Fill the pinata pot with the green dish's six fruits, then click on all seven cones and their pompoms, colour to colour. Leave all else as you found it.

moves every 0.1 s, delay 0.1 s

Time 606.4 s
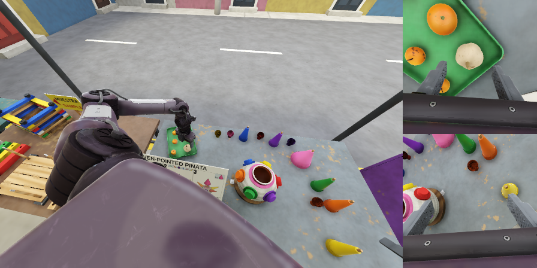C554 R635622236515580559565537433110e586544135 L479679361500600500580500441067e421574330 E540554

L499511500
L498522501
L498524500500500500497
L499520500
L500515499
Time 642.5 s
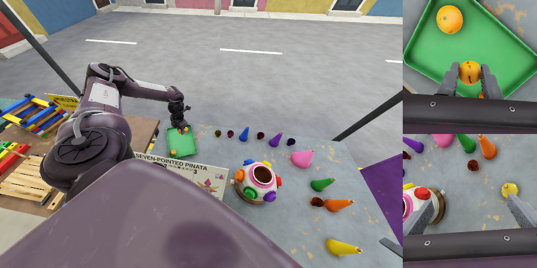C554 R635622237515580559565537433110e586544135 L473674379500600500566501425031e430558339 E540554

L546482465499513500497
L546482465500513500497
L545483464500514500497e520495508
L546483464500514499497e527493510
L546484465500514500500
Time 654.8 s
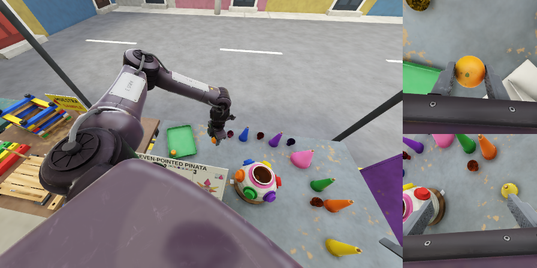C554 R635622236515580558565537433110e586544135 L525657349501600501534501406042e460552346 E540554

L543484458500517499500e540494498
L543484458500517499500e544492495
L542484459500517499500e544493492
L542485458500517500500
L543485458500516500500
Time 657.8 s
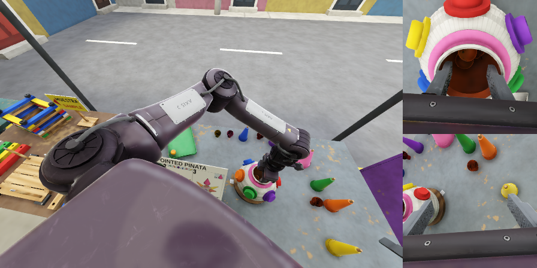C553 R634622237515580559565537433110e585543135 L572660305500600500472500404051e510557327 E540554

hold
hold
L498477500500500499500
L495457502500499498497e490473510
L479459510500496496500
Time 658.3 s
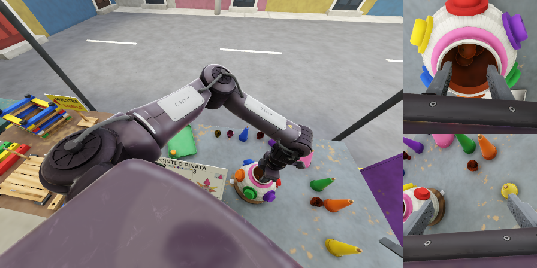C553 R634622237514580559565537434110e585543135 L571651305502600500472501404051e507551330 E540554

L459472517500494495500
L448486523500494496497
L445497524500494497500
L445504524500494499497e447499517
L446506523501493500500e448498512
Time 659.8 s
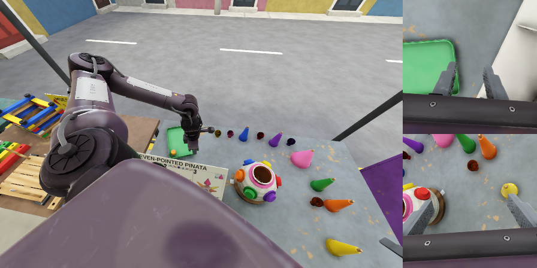C553 R635622237515580559565537434110e586544135 L487660342502600502509502400040e422552335 E540554

L448521521498494502500
L450523520499494501500
L454525518499494501500
L460526517500494500500
L471526513501495500500e498507496
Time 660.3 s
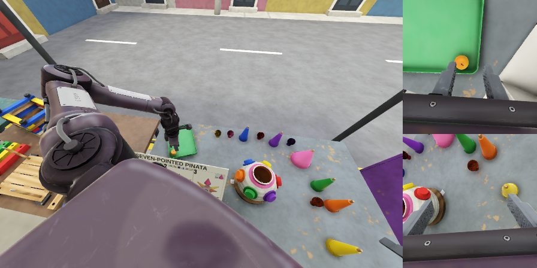C553 R635622237515580559565537433110e587544135 L461673353500600500520500402040e412555327 E540554

L481523507501497500500
L491513502500498500500
L498503501
hold
hold
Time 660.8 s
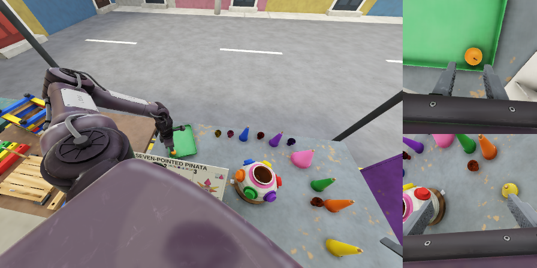C554 R635621237515580558565537433110e586544135 L456679355500600500524500403040e412556327 E540554

hold
hold
L501499499
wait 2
L500500499
hold
L499501499500500500505
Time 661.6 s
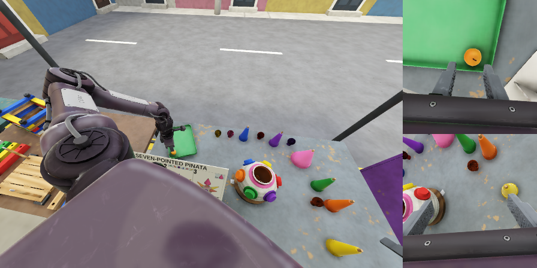C554 R635621237515580558565537433110e586544135 L457679355500600500524500403040e412556327 E540554

L500511497
L501521496
L500523497
L500520499
L499516499
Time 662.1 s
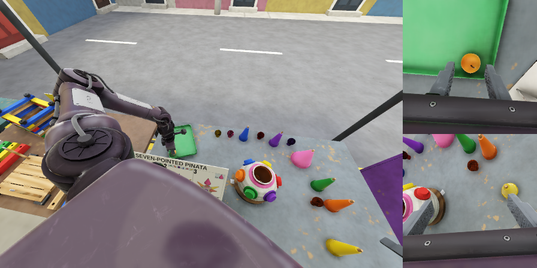C554 R635621237515580558565537433110e586544135 L457688354500600500524500403045e418560331 E540554

L499513499
L499510499
L500507499501501500497e504508501
L499504500501501500497
L499501500500500500500
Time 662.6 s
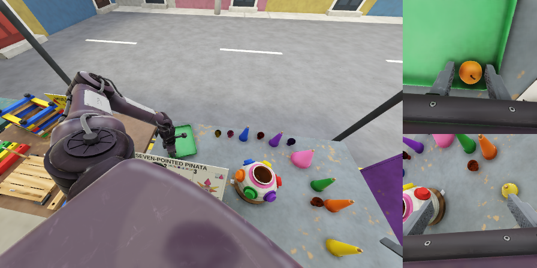C554 R635622237515580559565537433110e586544135 L457695354500600500523500403045e420563332 E540554

hold
L500499499500500500497
hold
L499500499500500500497
hold
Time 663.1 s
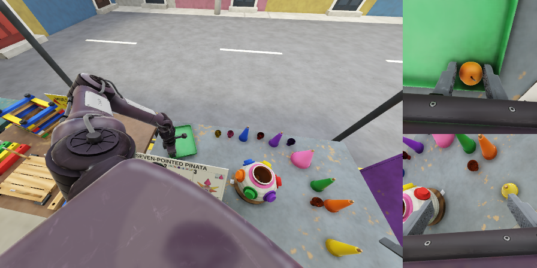C554 R635622237515580558565537433110e586544135 L457695354500600500523500403036e420563332 E540554

L500499499500500500497
hold
L500499500500500500497
hold
L499500499500500500497
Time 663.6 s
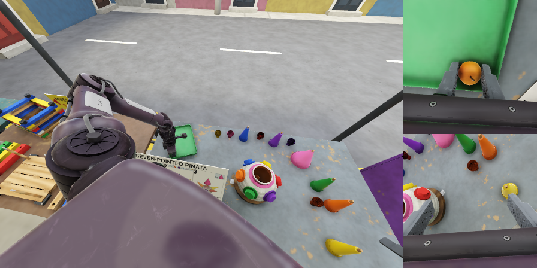C554 R635622237515580558565537433110e586544135 L457695354500600500523500403032e420563332 E540554

L499500499
L499499499500500500497
L500499500500500500497
L500499500501500500497
L500500499501500500497
L499500499500500500497
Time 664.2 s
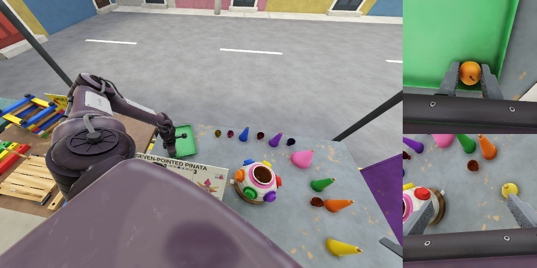C554 R635622237515580558565537433110e586544135 L457695354499600501523501403030e420563332 E540554

L499499499500500500497
L500495499500500500497
L500477499500501500497
L503457498500502500497
L516451492500506499497
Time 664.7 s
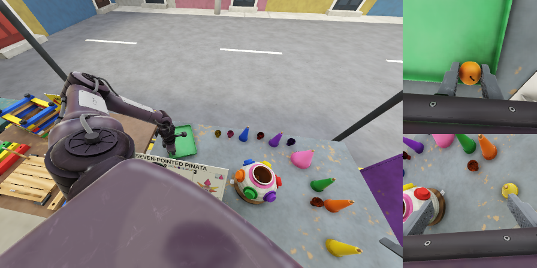C554 R635622236515580558565537433110e586544135 L457685354500600500522500402030e415559329 E540554

L530455485500511500497
L540462482500513501497
L547467480500513500500
L550471479500513499497
L550474478501513499500e527500519
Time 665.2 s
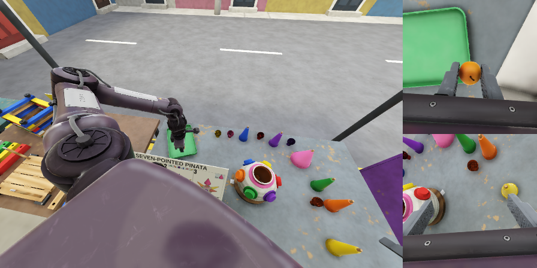C553 R635622237515580558565537433110e587544135 L477666346500600501502501400030e415557330 E540554

L550476477502513498500e534499520
L550477478502513498500
L552478477501513498500
L552480477501512498500
L552482477500512498497
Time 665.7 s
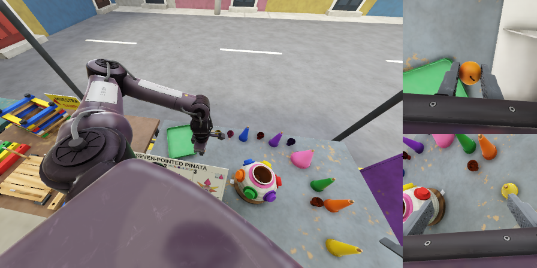C553 R635622237515580558565537433110e586544135 L509652333505600504475505403030e438557342 E540554

L552482477500513498500e553496512
L553483476500513498497e557494508
L553485476500513499500e558493504
L552486475500513499500e560486499
L552487476500513499500e559486493
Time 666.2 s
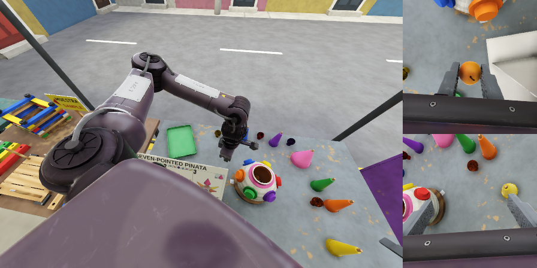C554 R635622236515580558565537433110e586543135 L538644320507600502452505413030e469552345 E540554

L552489477499513500500e558491487
L552492476499512501497e561486480
L549497477500512502497e559488475
L545501480500511502500e550497474
L533509485500509503500
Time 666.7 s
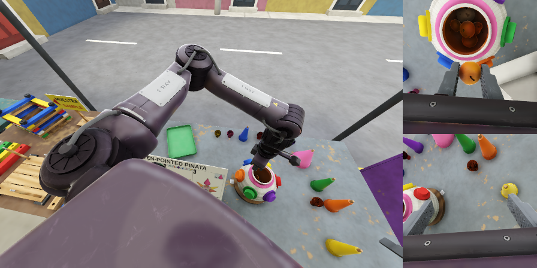C553 R634622237515580559565537433110e585543135 L567641307504600500433502426030e500547335 E540554

L520516490501507504497
L507524495500504502500
L500529499500501500500
L498532501
L498532500
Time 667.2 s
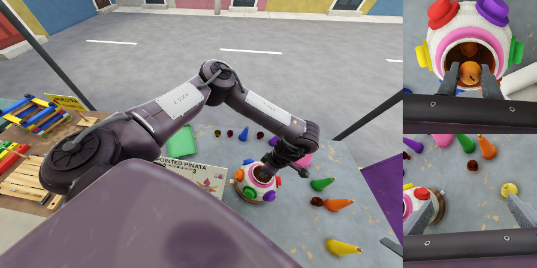C553 R634621237515580558565537433110e585543135 L572655305500600500428500431030e509554328 E540554

L499532500
L499530500
L498523500
L498515500500500499509
L498507500
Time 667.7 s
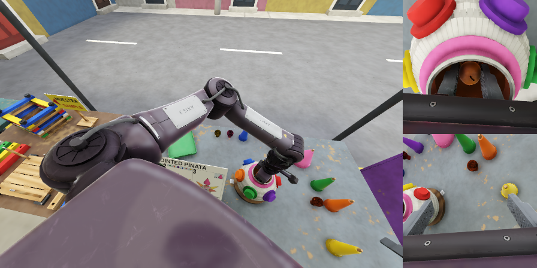C553 R634621237515580559565537433110e585543135 L572669305500600500428500431030e511563326 E540554

hold
hold
hold
hold
hold
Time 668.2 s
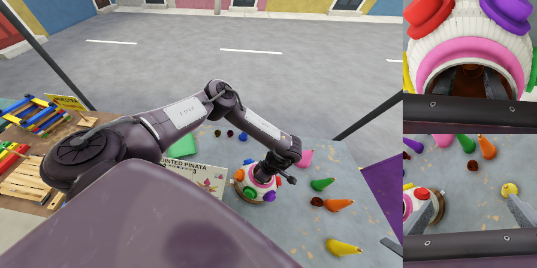C553 R634621237515580559565537433110e585543135 L572670305500600500428500431039e511563326 E540554

hold
hold
hold
L497499500
hold
